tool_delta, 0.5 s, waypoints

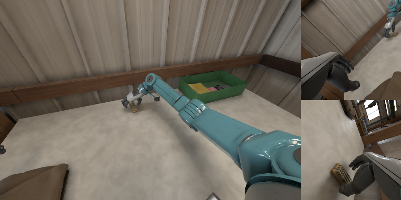R -113 473 558, -20 91 36, -93 -6 -37, 64, tips 15 7 124, 21 87 126, 4 86 125. L -432 333 147, -8 91 40, 19 41 -89, 37, tips 15 -21 124, 21 -73 125, 4 -73 125. Base. Head -32 38. Camera 509, 0 62 79, 100 0 0

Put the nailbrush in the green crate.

R506498517500501500501t500499500i500501500m500500500 L500500499500500501501t500500500i500500500m500500500 B500500500 E500500
